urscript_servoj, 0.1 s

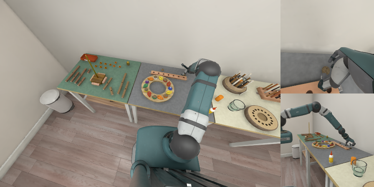R joints 20 62 72 4 31, 759 -226 29, 24 25 -94, 71 -71 -1, 28, tips 16 17 107, 16 76 108, 6 43 74. Torso joints 616. Base. Camera 9 178 773, 53 4 -85, 7 -100 0
servoj([0.3538, 1.0894, 1.2630, 0.0727, 0.5496])
rq_move(182)
set_thumb([0.016, 0.017, 0.107])
set_index([0.016, 0.076, 0.108])
set_middle([0.006, 0.043, 0.074])
set_torso([0.616])
set_base([0.000, 0.000, 0.0000])

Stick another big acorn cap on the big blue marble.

servoj([0.3551, 1.0884, 1.2696, 0.0603, 0.5473])
set_thumb([0.017, 0.018, 0.107])
set_index([0.016, 0.077, 0.108])
set_base([0.000, 0.000, 0.0001])
